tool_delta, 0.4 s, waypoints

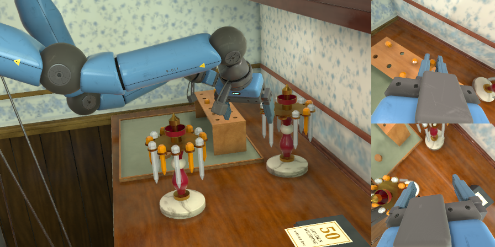R 118 361 963, 22 84 49, 91 0 -41, 94. L 106 439 1482, 72 50 48, 55 0 -83, 20. Base. Camera 637, -3 36 93, 100 8 0

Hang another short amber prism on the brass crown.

R500500500 L546545480494500504488 B500500500
